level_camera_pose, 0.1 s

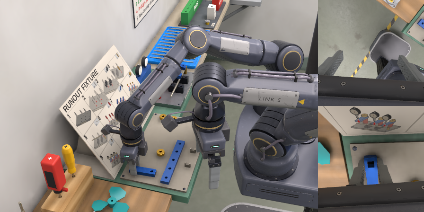R -119 953 946, 0 100 -1, 25 1 97, 23. L 82 665 666, 0 100 0, -15 0 99, 110. Base. Camera 1775, -2 59 80, 100 4 0
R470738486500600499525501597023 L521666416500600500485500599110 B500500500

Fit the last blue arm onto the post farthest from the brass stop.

R470736487500600499525501597000
